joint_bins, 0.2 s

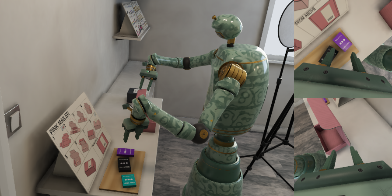R joints 65 41 -58 94 111 -81 -12, 537 -118 977, 14 61 -78, 98 -21 1, 44. L joints 29 34 11 92 101 -139 3, 491 427 919, 23 -25 -94, -74 -67 0, 51. Torso joints 337. Base. Camera 269 1468 1551, 14 -92 -37, -98 -18 7

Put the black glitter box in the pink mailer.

146 102 129 76 163 87 79 101 145 131 144 73 124 129 44 183 128 128 128 128
